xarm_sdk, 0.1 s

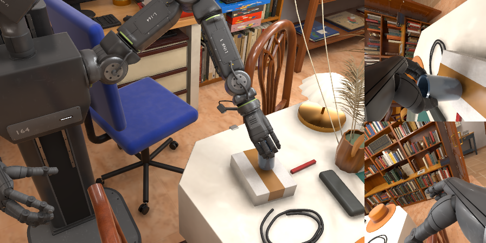R 480 -30 1087, 27 88 -39, 96 -27 6, 81, tips 13 -10 103, 18 89 104, 3 90 105, -11 90 102, -24 88 86. L 442 530 901, 27 49 -83, -88 48 0, 37, tips 12 -16 104, 19 -66 105, 3 -66 105, -11 -58 102, -23 -62 91. Camera 934 -1 1568, -68 36 -64, 47 88 0
right.set_servo_cartesian([479.9, -29.9, 1087.4, 171.4, -67.0, 82.3])
right.set_gripper_position(850)
right.move_thumb(12.5, -10.3, 103.3)
right.move_index(17.8, 89.0, 104.3)
right.move_middle(3.3, 89.6, 105.3)
right.move_ring(-10.6, 89.9, 102.2)
right.move_little(-23.7, 87.8, 85.8)
left.set_servo_cartesian([442.0, 529.8, 901.4, 179.9, 33.7, -118.8])
left.set_gripper_position(395)
left.move_thumb(12.0, -15.9, 104.3)
left.move_index(18.5, -66.2, 105.4)
left.move_middle(3.2, -65.7, 105.2)
left.move_ring(-10.7, -57.8, 101.8)
left.move_little(-23.2, -61.6, 91.5)

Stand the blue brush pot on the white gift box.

right.set_servo_cartesian([479.8, -29.9, 1087.5, 171.3, -67.1, 82.4])
left.set_servo_cartesian([443.1, 530.9, 895.2, 180.0, 25.1, -118.7])
left.set_gripper_position(239)
left.move_thumb(16.8, -51.9, 90.3)
left.move_index(16.9, -42.2, 99.4)
left.move_middle(3.7, -54.5, 102.4)
left.move_ring(-10.4, -56.3, 101.4)
left.move_little(-23.2, -61.5, 91.5)
